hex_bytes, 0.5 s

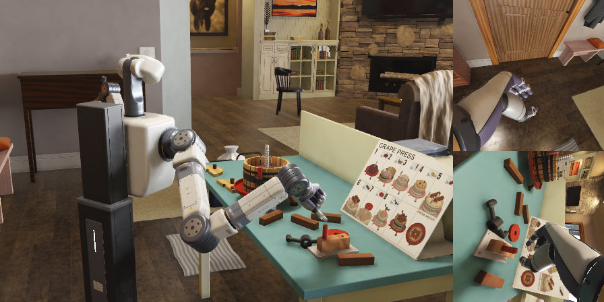R 306 582 1425, 67 75 3, -5 0 100, 15, tips 15 25 124, 15 68 125, 6 43 74, -10 40 66, -21 39 60. L -668 451 2442, -1 73 69, 94 -23 25, 27, tips 15 -26 125, 21 -67 125, 4 -67 125, -12 -68 121, -27 -70 109. Base. Camera 714, 0 25 97, 100 0 0

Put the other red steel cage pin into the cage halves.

8B0804932800800800D027FD7E880180181F800800800800800800800800800800800800800800800800B7F800800800800800800800800800800800800800800800800800800
